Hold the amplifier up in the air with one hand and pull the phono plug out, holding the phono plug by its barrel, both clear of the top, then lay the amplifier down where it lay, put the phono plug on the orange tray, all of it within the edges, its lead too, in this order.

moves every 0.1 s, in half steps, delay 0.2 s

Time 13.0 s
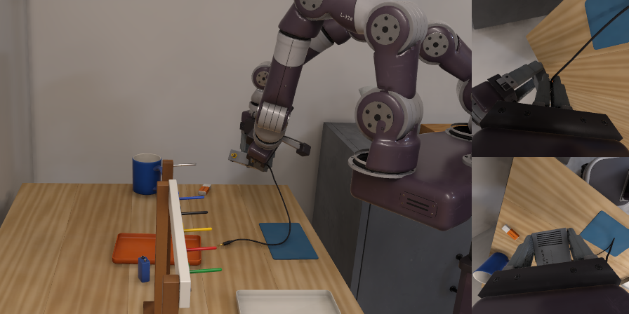C519 R523634632496600504575505434066e580537616 L525628613498572569451559436009e545521559

L521498486
L523498484
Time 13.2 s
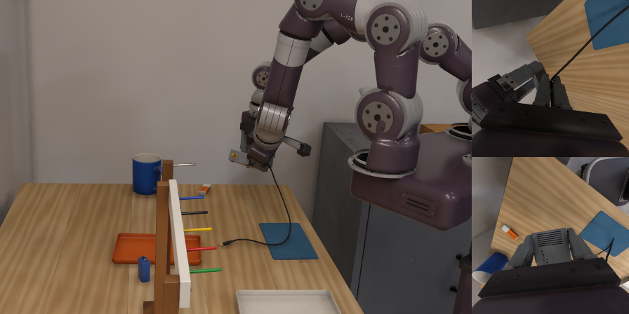C519 R523634631496600503576505435066e581537616 L526628612498572569451559436009e546521559

L526498481
L525498482
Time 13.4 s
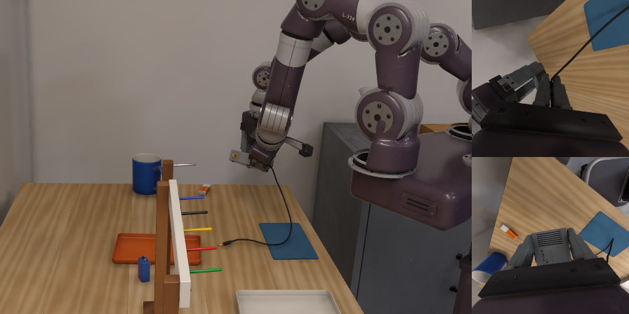C519 R523634632496600504576505435066e580537616 L528628611498572569451559436009e547520558

L526498481
L521498484
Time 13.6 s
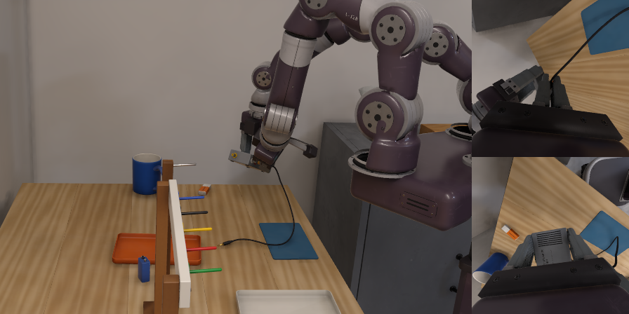C519 R523634632496600504575505434066e580537616 L529628610498572569451559436009e548520557

L515498490
L510498495
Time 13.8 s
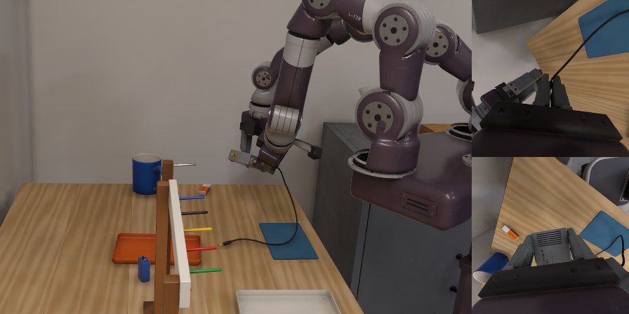C519 R523634632496600504575505434066e580537616 L532628607498572569451559436009e549519556

hold
hold
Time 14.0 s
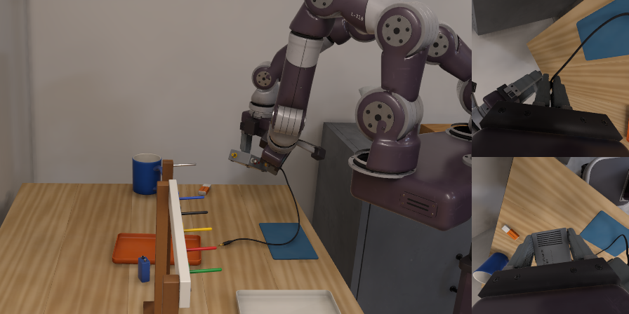C519 R523634632496600504575505434066e580537616 L533628606498572569451559436009e550519555

hold
L495492487
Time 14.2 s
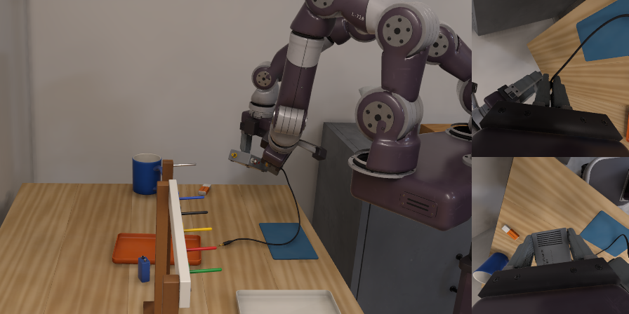C519 R523634632496600504575505434066e580537616 L534628606498572569451559436009e550519555

L486484476501498501500
L479476467500496503500
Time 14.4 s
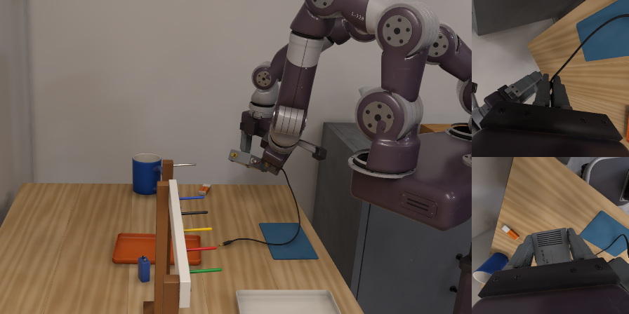C519 R523634632496600504575505434066e580537616 L534628606498572569451559436009e550519555

L473470461500494503500
R497500497503494500500 L467460453500494503500
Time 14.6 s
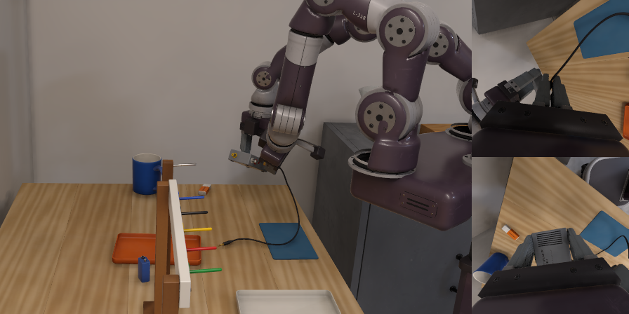C519 R523634632496600504575505434066e580537616 L531625602497572569451559436009e550517552

R491504495506488500500e496508496 L461452448499494504500e501462463
R483508489508482500500 L455444445499492504500
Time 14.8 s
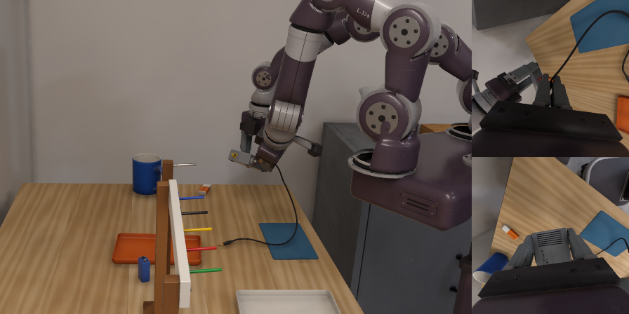C519 R523634632496600504575505435066e580537616 L528622598495572569452559435009e550516550

R477510487511476500500 L454436447499492504500
R473512485514470499500 L456426451500492506500
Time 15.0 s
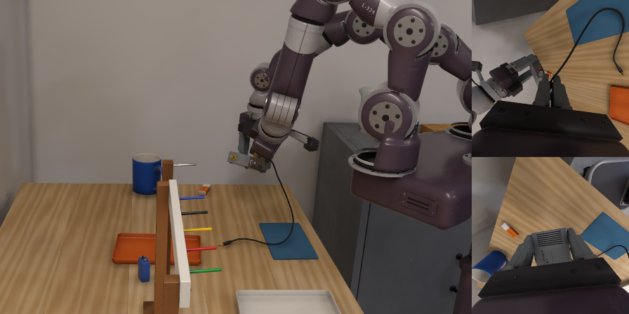C519 R520635631496600507580507440066e579539615 L523615591492572569453558434009e551509544

R471510484516468501500 L459416456500492506500
R470512483517466499500 L460410463502490504500
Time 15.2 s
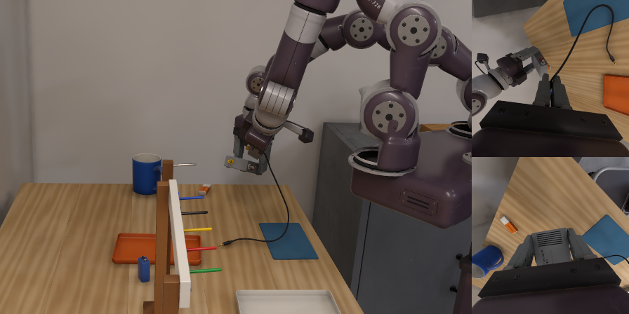C519 R517637629496599512586509450066e577542612 L518608586488572569454557432009e554504540

R468514481517466499500 L462406470502490504500
R467514483517466499500 L462402476502492504500
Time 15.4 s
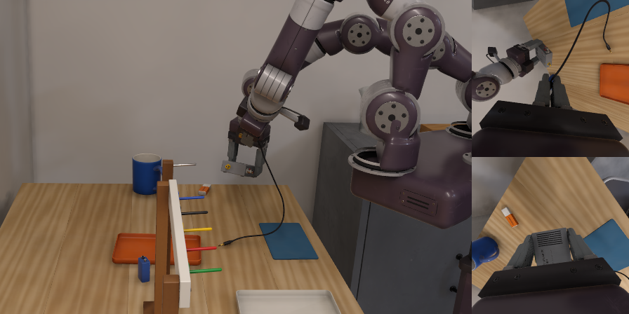C519 R514638627495598517592511461066e575545610 L513599581485571569455557431009e560500537

R467512483516466501500 L462400479500492506500
R467512483516468501500 L460404482500490506500
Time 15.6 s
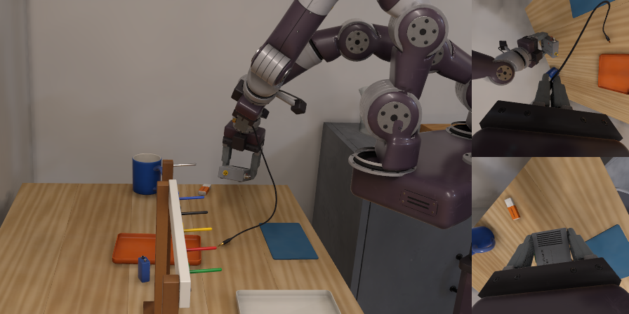C519 R510640625493597522596512474066e573549607 L509589579482571568457556430009e566496536

R470512483517468499500 L457412485502490504500
R468512481517466499500 L449424488502492504500
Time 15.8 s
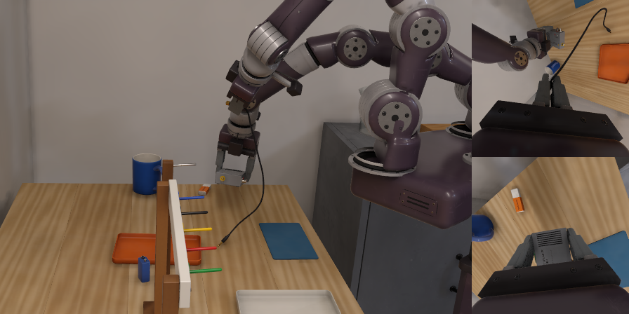C519 R507642624491596527598513486066e572552604 L505579576478571567458555428009e571494535

R467514483514466499500 L440436491500492506500
R467516483514468499500 L432448494500492506500
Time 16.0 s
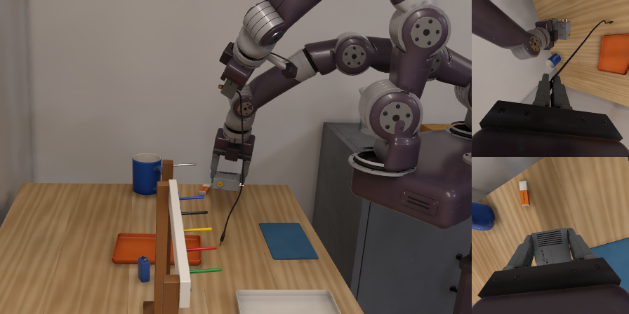C519 R503643622488594532599513499066e571556602 L500572575475570567460555427009e572493535

R471518484514472499500 L426462497502490507500
R478528488511478500500 L421474500503490506500
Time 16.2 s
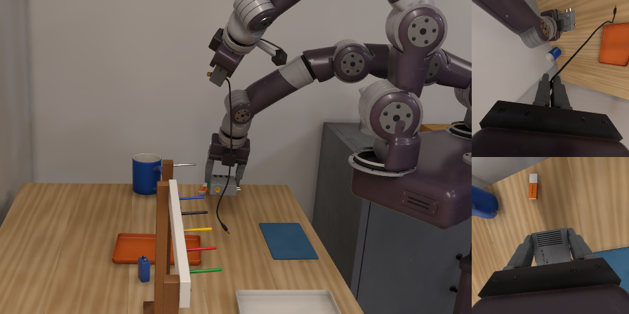C519 R499645620485593535599512511066e570561600 L492566574472570566461554426009e570493535

R486538492507482501500 L418482503503490506500
R491546495504490501500 L415488503502490507500
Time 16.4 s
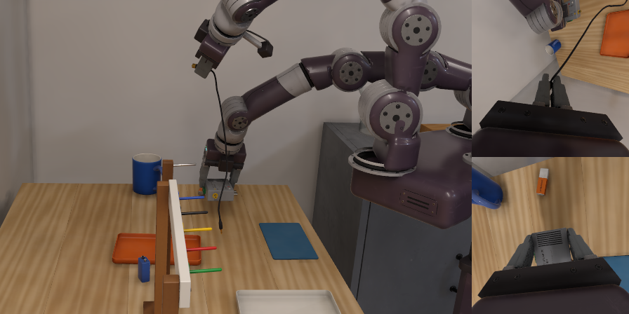C519 R497648619482591538597511520066e569566598 L484564574469569565463554425009e564493535

R497546497501496501500 L415490503502490507500
R501538499 L418492503500492506500
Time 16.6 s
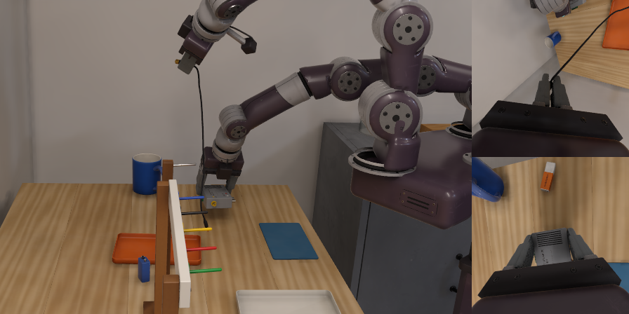C519 R495653618481590538596510525066e569571597 L474563574466569564464554424009e558495535

R503526500 L422494504500492506500
R506516500 L428496504502492507500
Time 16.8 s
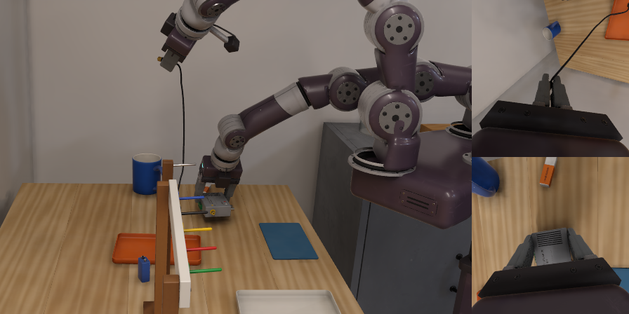C519 R495657618480590538596511525066e569576597 L465562574463568563466553423009e551497536

R504506498 L434498504502492507500
R504500498 L442500504502492504500
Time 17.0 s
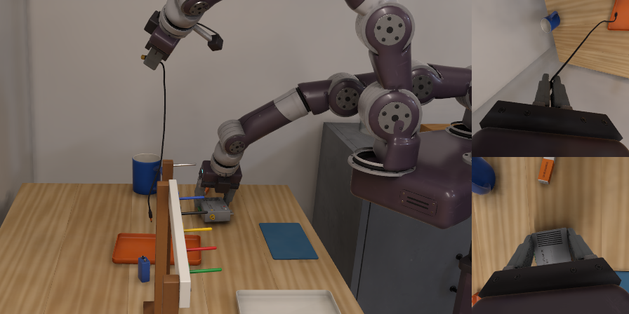C519 R495660618480590538596511525066e569578597 L457562575461568562467553422009e546499536

R503498500500500500522 L451500503502494504500
L458502502502496504500
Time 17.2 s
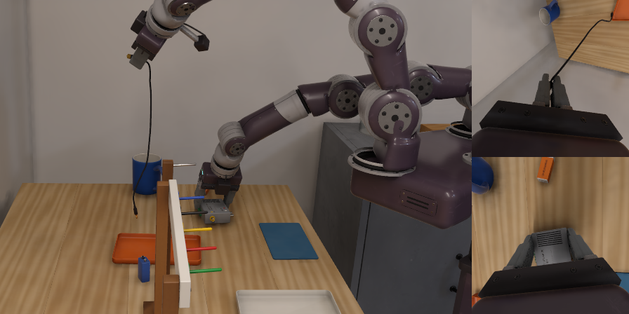C519 R495660618480590538596511525066e569578597 L451562575458567561468553421009e541501536

L465502503500496503500
L473502502500496503500
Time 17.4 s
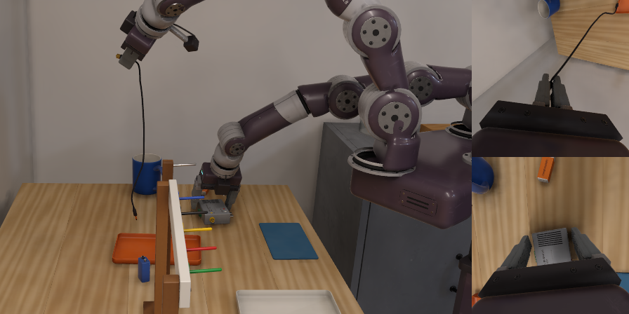C519 R495660618480590538596511525088e569579597 L446563575457566561469553421009e537503537

R506496500 L482500502500496503500
R507484498 L489498500
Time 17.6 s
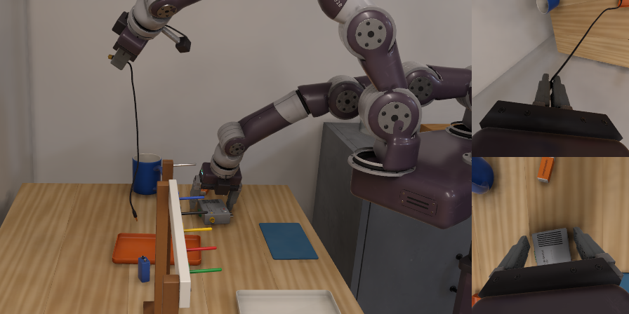C519 R495660618480590538596511525088e569579597 L442563575456566560470552420009e535505537

R508470494 L494498500
R511456491497502500500
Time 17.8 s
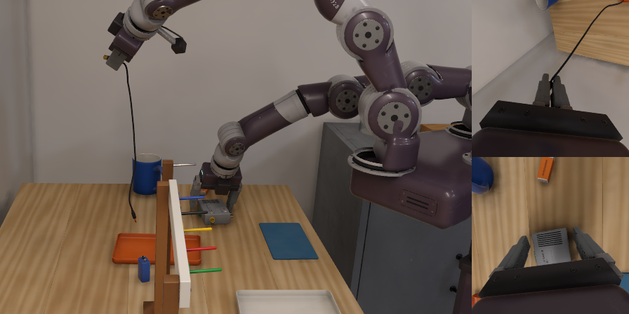C519 R495659618480590538596511525088e569577597 L440564576455566560470552420009e534506537

R515446492492506500500
R525446496483516501500 L503496500
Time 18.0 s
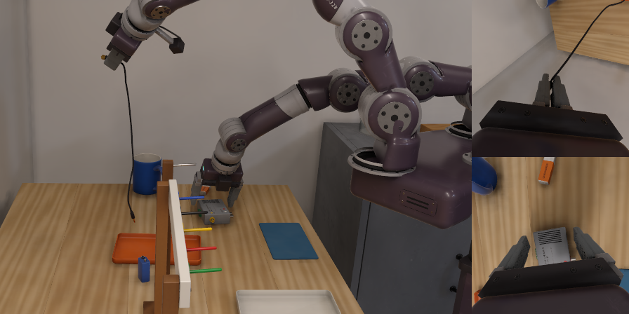C519 R496655617480590538596511525088e569571597 L440564576455566560470552420009e533506537

R533452500475524501500
R537458504466530501500
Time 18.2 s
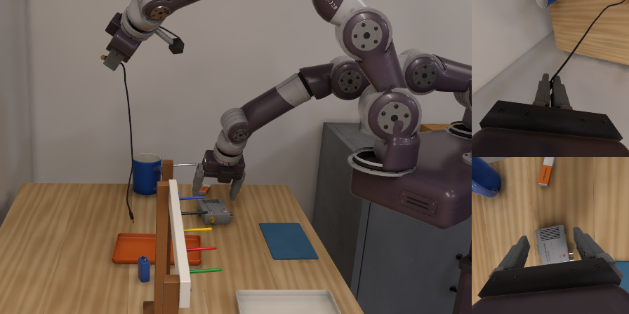C519 R497651616480592535597512522088e569567597 L440564575455566560470552420009e533506537

R540462507460536501500
R543466510456540500500
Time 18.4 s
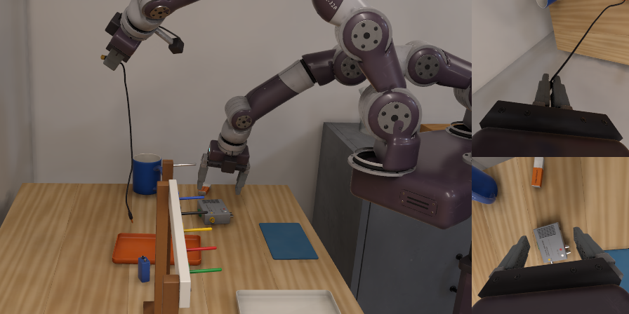C519 R501645617483595525598516508088e571556601 L440564576455566560470552420009e533506537

R543466510455540502500
R543466510455538502500
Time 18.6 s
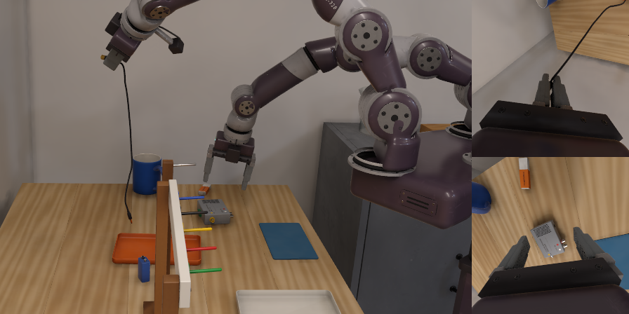C519 R505642618485598512598516491088e573549606 L440564576455566560470552420009e533506537

R540466510456538500500
R536470509459534500500
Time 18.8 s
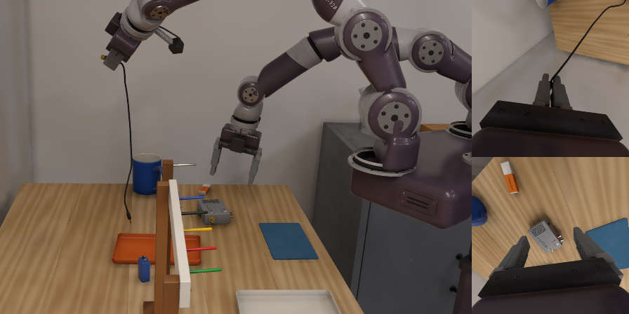C519 R508639618485599502597515479088e574546608 L440564576455566560470552420009e533506537

R530472506466530501500
R523480505475522501500
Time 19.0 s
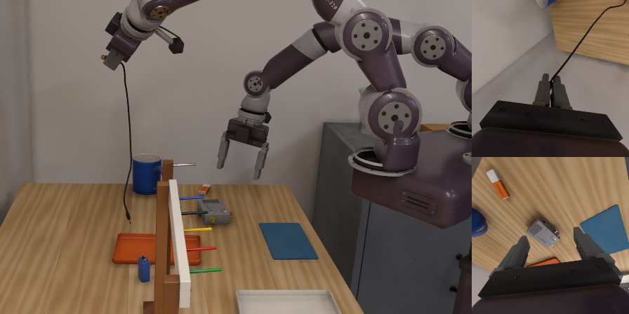C519 R513635619483598486592510462088e579540615 L440564576455566560470552420009e533506537

R516486504483514501500
hold
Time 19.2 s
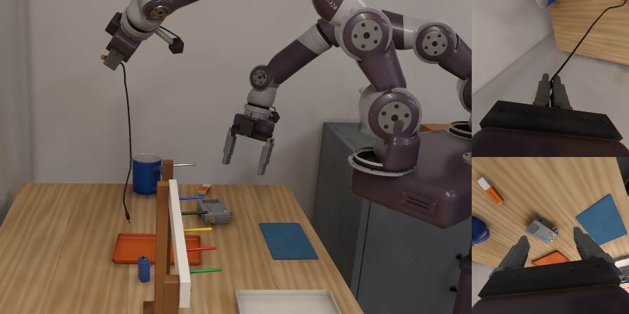C519 R515633620481596479588507453088e581538618 L440564576455566560470552420009e533506537

hold
hold
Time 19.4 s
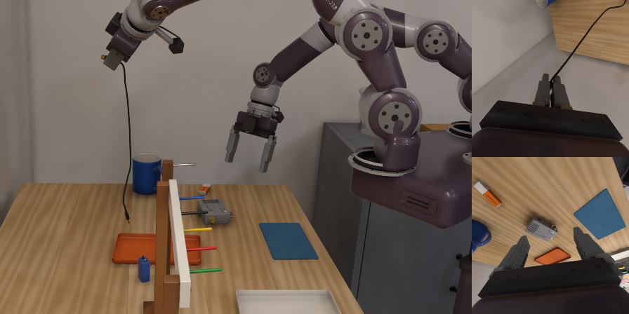C519 R516633620481595476587505450088e581537619 L440564576455566560470552420009e533506537

R503498500
hold
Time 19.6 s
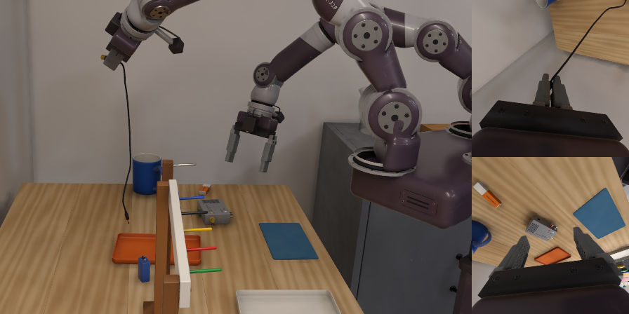C519 R516633620481595476587505450088e581537619 L440564576455566560470552420009e533506537

hold
L506496500
hold
